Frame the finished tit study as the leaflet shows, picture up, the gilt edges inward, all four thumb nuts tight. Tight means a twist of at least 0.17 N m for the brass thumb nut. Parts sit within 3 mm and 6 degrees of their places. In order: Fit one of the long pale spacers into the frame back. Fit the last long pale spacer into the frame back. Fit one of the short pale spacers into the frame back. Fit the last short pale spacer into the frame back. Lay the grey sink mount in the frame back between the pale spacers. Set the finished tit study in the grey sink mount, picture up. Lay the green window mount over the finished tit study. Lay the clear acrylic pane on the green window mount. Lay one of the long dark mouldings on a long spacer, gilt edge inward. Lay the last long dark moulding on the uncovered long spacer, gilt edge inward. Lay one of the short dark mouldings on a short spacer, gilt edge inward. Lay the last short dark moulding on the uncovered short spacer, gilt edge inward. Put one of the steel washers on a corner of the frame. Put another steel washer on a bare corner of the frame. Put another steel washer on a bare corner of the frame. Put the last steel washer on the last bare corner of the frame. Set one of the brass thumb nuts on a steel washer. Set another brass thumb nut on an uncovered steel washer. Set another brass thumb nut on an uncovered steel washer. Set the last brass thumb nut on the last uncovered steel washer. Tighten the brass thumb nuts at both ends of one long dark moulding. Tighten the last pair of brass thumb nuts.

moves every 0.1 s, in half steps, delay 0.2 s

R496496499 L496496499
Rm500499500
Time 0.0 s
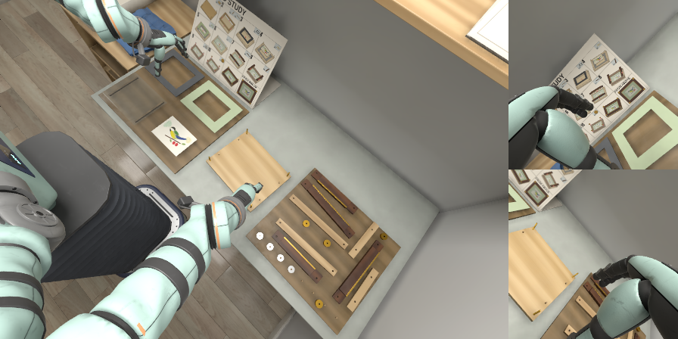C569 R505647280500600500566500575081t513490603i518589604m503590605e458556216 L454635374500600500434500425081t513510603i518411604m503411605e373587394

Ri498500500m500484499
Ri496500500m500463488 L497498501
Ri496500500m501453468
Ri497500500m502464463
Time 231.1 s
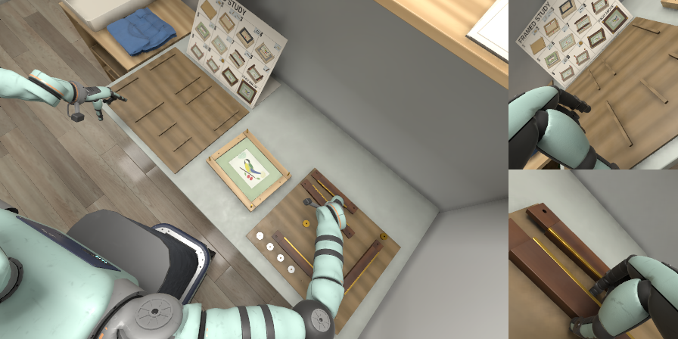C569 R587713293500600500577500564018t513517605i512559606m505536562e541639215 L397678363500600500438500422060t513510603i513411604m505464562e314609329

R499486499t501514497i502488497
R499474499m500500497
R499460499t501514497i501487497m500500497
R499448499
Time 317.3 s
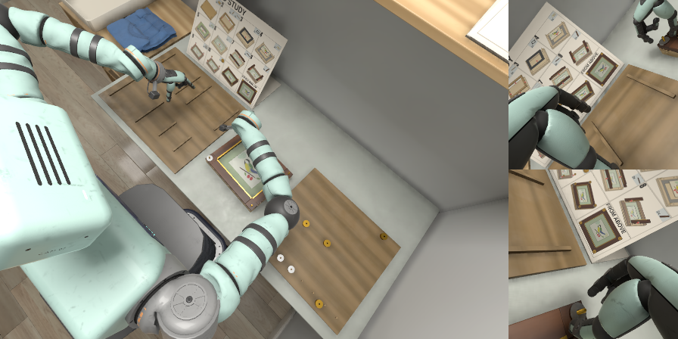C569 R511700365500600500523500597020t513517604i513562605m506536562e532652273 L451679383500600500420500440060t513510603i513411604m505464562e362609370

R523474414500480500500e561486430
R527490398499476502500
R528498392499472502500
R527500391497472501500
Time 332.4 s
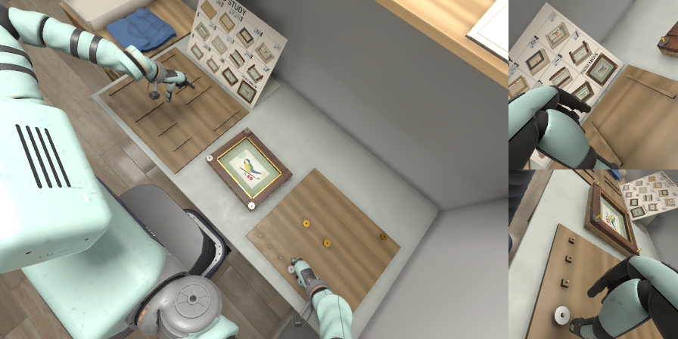C569 R550700239500600500471501596019t512517605i513561606m506536562e535603174 L451678383500600500420500440060t513510603i513411604m505464562e362609370

R497498501
hold
R497496501
hold
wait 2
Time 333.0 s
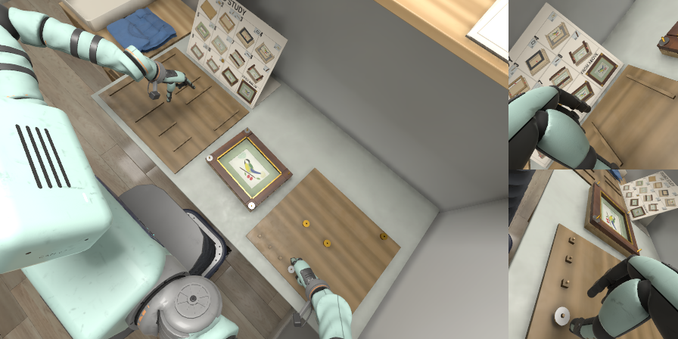C569 R550700239500600499471501596019t512517605i513561606m506536562e535603174 L451678383500600500420500440060t513510603i513411604m505464562e362609370

hold
R498494499
R498490499
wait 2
R498496499
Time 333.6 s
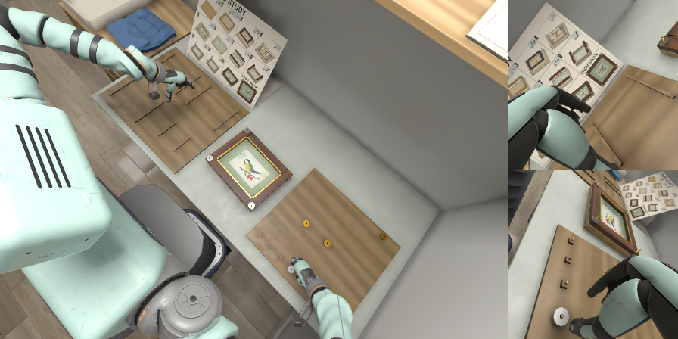C569 R550699239500600499471501596019t512517605i513561606m506536562e535602174 L451678383500600500420500440060t513510603i513411604m505464562e362609370

hold
R498500499500498500500i500499500
R498510499502478501500
R498520499502458501500
R500526500500450500500
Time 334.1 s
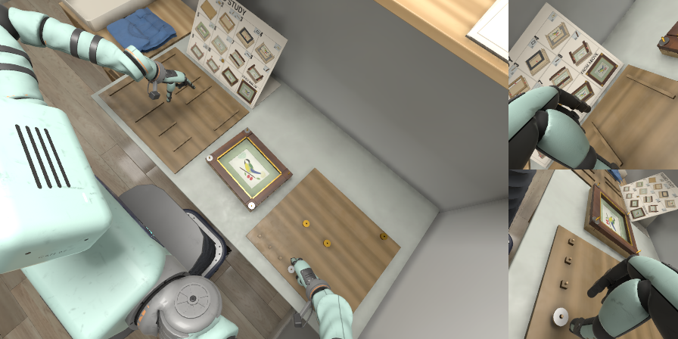C569 R550701239500600500461500592019t512517605i513561606m506536562e536603175 L451678383500600500420500439060t513510603i513411604m505464562e362609370

R498526499500448500500
R498526499500448500500e533524536
R498524499501452498500e531520537
R498512499498472499500
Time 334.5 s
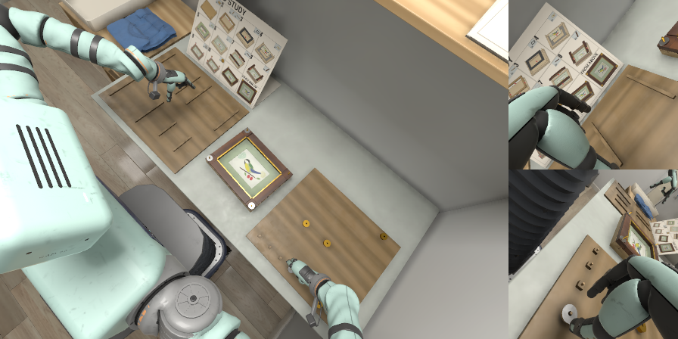C569 R550707239499600501432499573019t512517605i513561606m506536562e543609182 L451678383500600500420500440060t513510603i513411604m505464562e362609370

R498502499498490499500
hold
hold
R498504499
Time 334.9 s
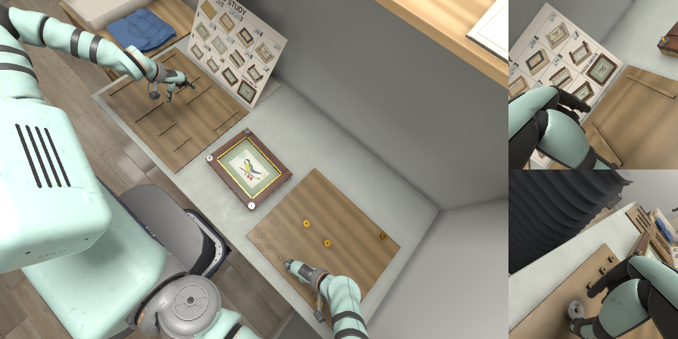C569 R550709239500600500423500563019t512517605i513561606m506536562e546611185 L451678383500600500420500440060t513510603i513411604m505464562e362609370

R498512499
R498516499
R497514501500502500500t500503500i500496500
R497508501t500506500i500495500
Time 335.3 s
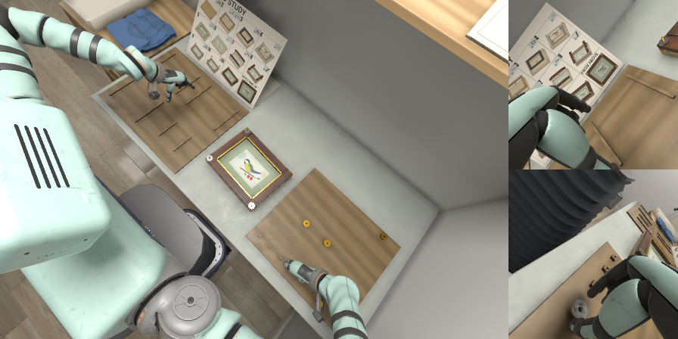C569 R550712239500600500423500563018t512517605i513560606m506536562e547612186 L451678383500600500420500439060t513510603i513411604m505464562e362609370

R498502499t500503500i500497500
Rt501505499i501494499
Rt500502500i500499500
Rt500504499i500495499
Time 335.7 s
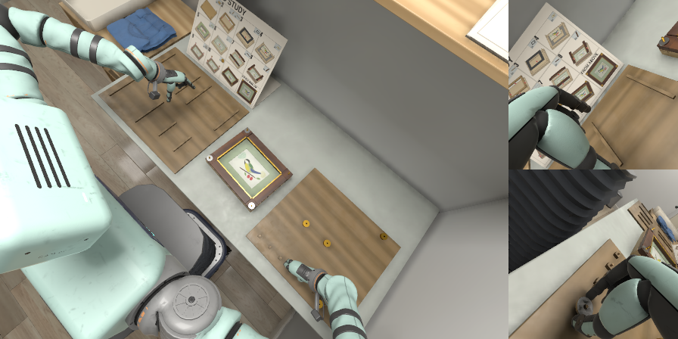C569 R550713239500600500423500564012t512522605i513556605m506536562e547613186 L451678383500600500420500440060t513510603i513411604m505464562e362609370

Rt501509498i501491497m500500498
Rt501511497i502488496m500500497
Rt500507498i501492498
R498496499i501494499m500500497
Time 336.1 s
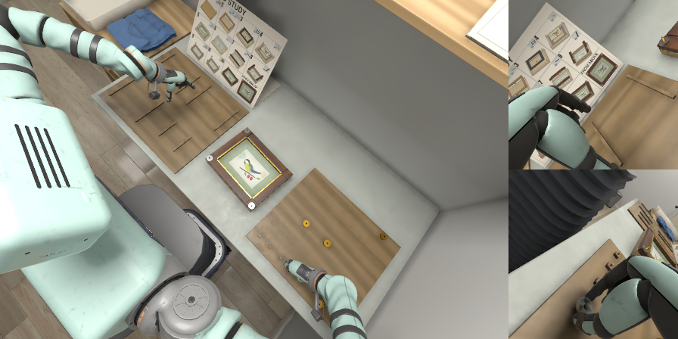C569 R550713239500600500423500564009t513524604i513553605m506537560e547613186 L451678383500600500420500440060t513510603i513411604m505464562e362609370

R498484499
R498468499t501505499m500500497
R498446499t500503500i500495499
R498430503t500502500i500497499
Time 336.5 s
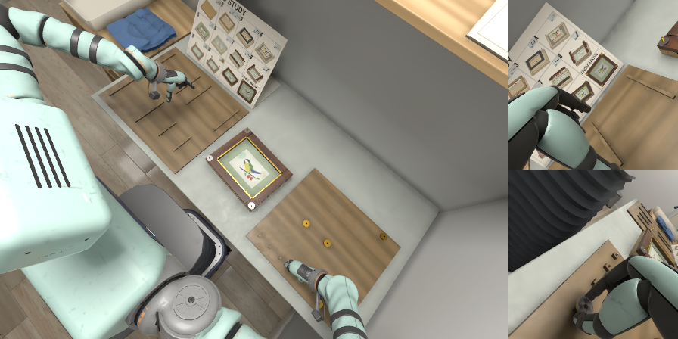C569 R550708239500600500423500564009t513524604i513554605m506537557e546611185 L451678383500600500420500440060t513510603i513411604m505464562e362609370

R497434529t500502500
R499448557t500502500i500499500m500500501
R500470584500502500500t500501500m500500502
R499490600m500500503
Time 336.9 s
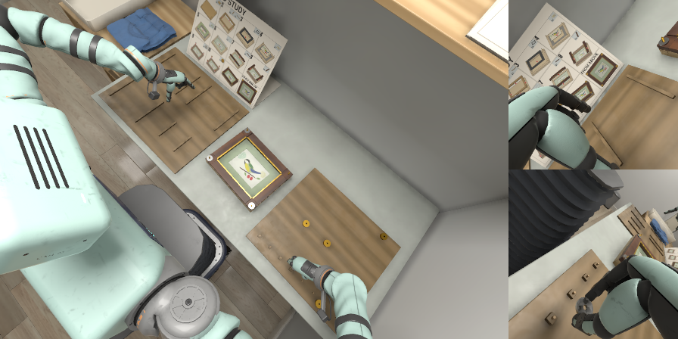C569 R550697245500600500423500564010t513522605i513554605m506537556e544607183 L451678383500600500420500439060t513510603i513411604m505464562e362609370

R500498605500502500500i500499500e543518576
R500496605502504501500m499500502
R497496606m499500502
R497498606501504498500
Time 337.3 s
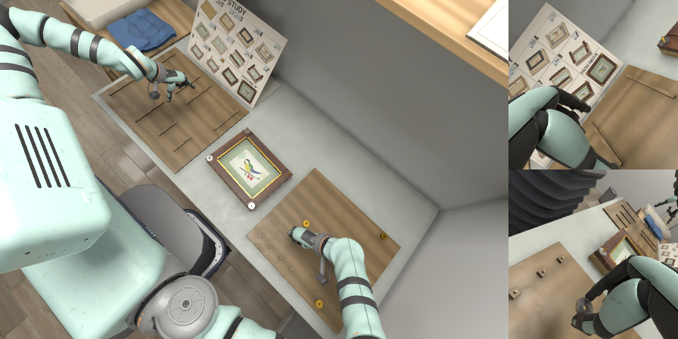C569 R550696268500600500424500566011t513522605i513555606m506536559e552611198 L451678383500600500420500440060t513510603i513411604m505464562e362609370

R499496607
R500496605t500500499m500500501e517530583
R500498605503502499500e512542580
R497498606503504499500e506546581
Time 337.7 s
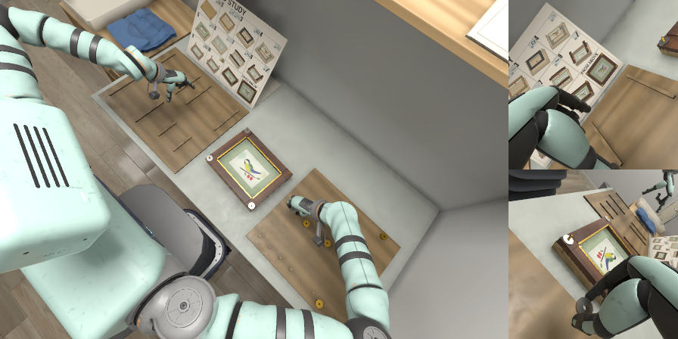C569 R550695292500600499425500567011t513522605i513555606m505536560e557616216 L451678383500600500420500439060t513510603i513411604m505464562e362609370

R498498604501504498500e499542585
R500502601501504498500t500501500e492542588
R499522578e489548572
R499540549t500502500i500498499e487546552
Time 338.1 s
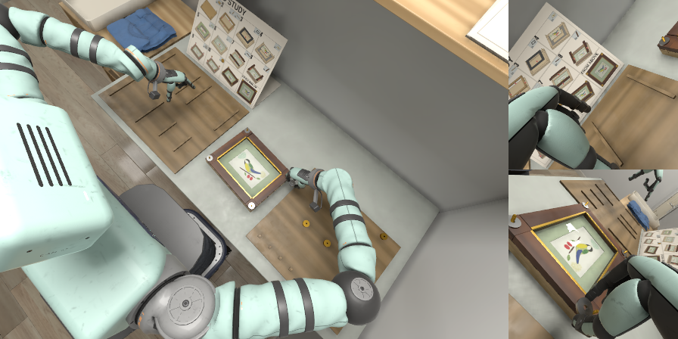C569 R550696315499600499427500568011t513522604i513555606m505536561e557625235 L451678383500600500420500439060t513510603i513411604m505464562e362609370

R499530523
hold
Rt500504500i500497500
Rt500507499i501494499m500500498
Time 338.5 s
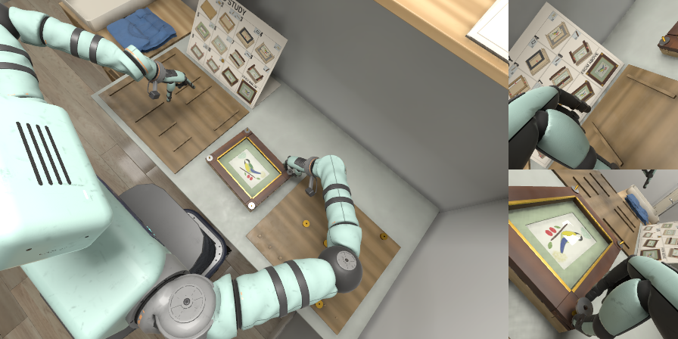C569 R550702322500600500427500569010t513522604i513554605m505536561e556631242 L451678383500600500420500440060t513510603i513411604m505464562e362609370

Rm500500497
Rt500505499
R501498498t500504499i500495499m500500498
R502498497t500503499i500496499
